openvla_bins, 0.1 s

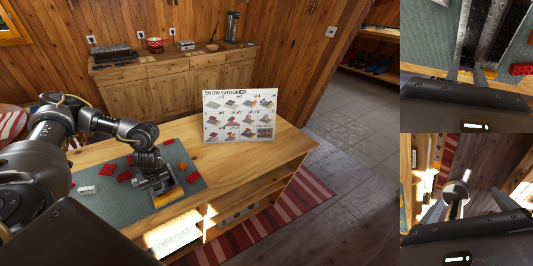R 462 140 307, 0 74 67, 88 31 -35, 110. L -175 236 682, 0 74 67, 88 -32 36, 30. Base. Head 28 42. Camera 690, 0 -74 -67

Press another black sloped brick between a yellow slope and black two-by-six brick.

128 128 128 128 128 128 255 128 128 128 128 128 128 47 128 128 128 128 128
